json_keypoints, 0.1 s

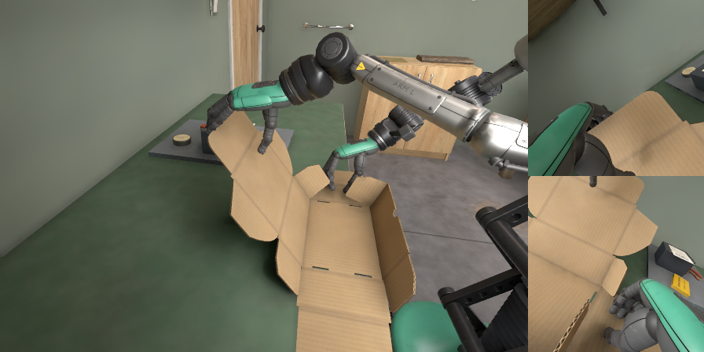R 491 -120 21, 16 26 -95, 99 -9 14, 20, tips 15 30 125, 21 64 125, 4 64 125, -13 65 122, -27 67 109. L 717 25 201, 31 -8 -95, -94 10 -32, 76, tips 15 -2 124, 21 -93 125, 4 -91 125, -12 -92 121, -29 -97 106. Base. Camera 620 532 425, 9 -85 -51, -99 -11 2
{"right": {"points": [472.4, -151.9, 135.1, 471.8, -118.5, 18.2, 511.0, -122.0, 23.7], "thumb": [14.5, 29.6, 124.8], "index": [21.0, 64.2, 125.3], "middle": [4.5, 64.3, 125.3], "ring": [-12.5, 65.0, 121.8], "little": [-27.0, 66.7, 109.3]}, "left": {"points": [680.2, 35.2, 314.8, 671.9, 29.9, 186.0, 762.2, 20.2, 216.1], "thumb": [15.3, -1.8, 124.5], "index": [20.6, -93.4, 125.0], "middle": [3.9, -91.4, 125.4], "ring": [-12.4, -92.1, 121.4], "little": [-28.7, -96.6, 106.4]}, "base": [0.0, 0.0, 0.000]}

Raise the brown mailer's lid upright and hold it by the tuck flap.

{"right": {"points": [472.0, -152.2, 124.4, 467.2, -118.5, 6.9, 514.2, -122.8, 13.4], "thumb": [13.7, 21.6, 125.8], "index": [21.0, 64.1, 125.3], "middle": [4.5, 64.5, 125.4], "ring": [-12.5, 64.9, 121.8], "little": [-27.1, 66.8, 109.3]}, "left": {"points": [649.1, 31.2, 333.8, 635.6, 28.3, 205.4, 726.2, 15.0, 231.5], "thumb": [15.5, -1.5, 124.5], "index": [20.9, -91.8, 124.6], "ring": [-12.4, -92.0, 121.4], "little": [-27.8, -93.6, 107.1]}, "base": [-0.3, -0.1, 0.000]}
